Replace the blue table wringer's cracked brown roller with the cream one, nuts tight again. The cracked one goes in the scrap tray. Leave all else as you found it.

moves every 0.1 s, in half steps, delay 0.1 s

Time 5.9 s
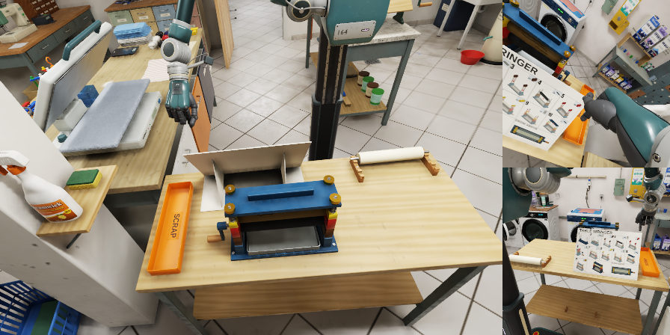C544 R439621431500600500496500400000t535588592i516552626m506543576r490540567l477538560e472510496

R509494494491516486500t494487500i497504501
R512490489487522478500t494488500i495510503
R513486485483528471500i495510503
R516482478478534464500t494487501i495511503
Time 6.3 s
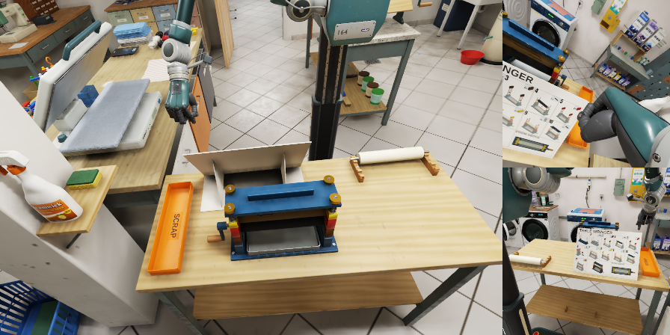C544 R440621430507600495488496401000t531555582i519537620m506543574r490540566l477539560e471511499

R514478472474538457500i495511503
R515474468470544447500t495487502i494514504
R512468464468548440500t495486503i493515505
R511462459464550432500t496493501i494511503
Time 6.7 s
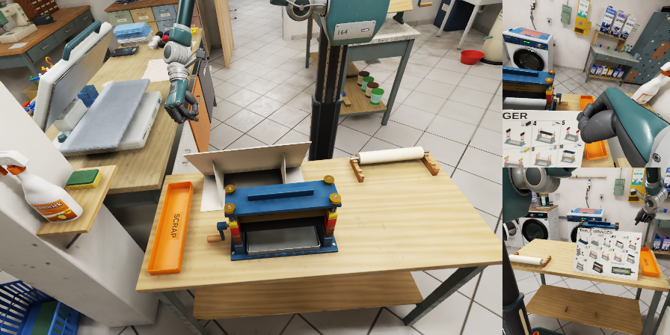C544 R444616423533590471457487410000t530550583i519537618m506544574r490540566l477539560e467516505

R504454456461550427500t498497499i495507501
R498450455457552419500t498499498i495509502
R492446455455552412500t497500498i496502500
R484446456452550404500
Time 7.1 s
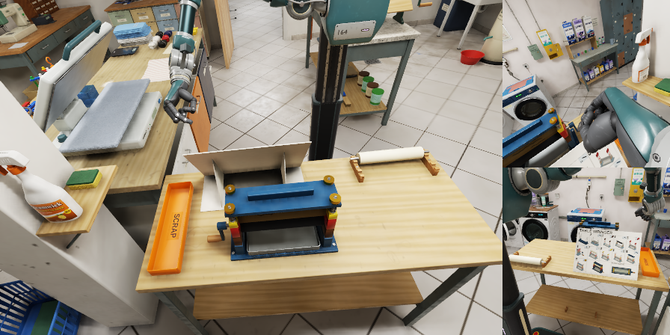C544 R445606413555553435425497434000t525542583i517552622m506544574r490540566l477539560e463525512

R476446458448548397500t498501499i497499499e477572517
R471452462447546393500i496499499e478578513
R467460464446542387500t499501499e480580504
R464470469445540383500e484578493
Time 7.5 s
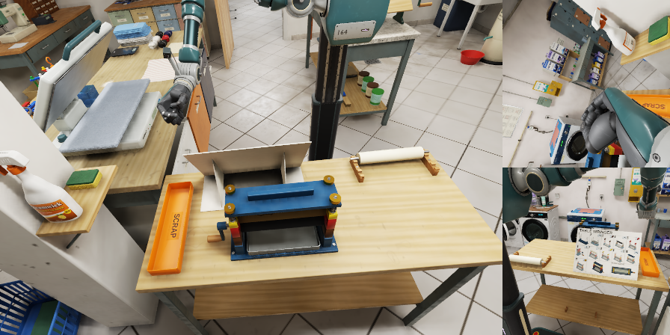C544 R440593403543488410418537456000t522543581i517552622m506544574r490540566l477539560e459538516

R466482469442536382500e486578485
R472496467442534382500e489576472
R483510463444530379500e493568461
R495524458446528379500
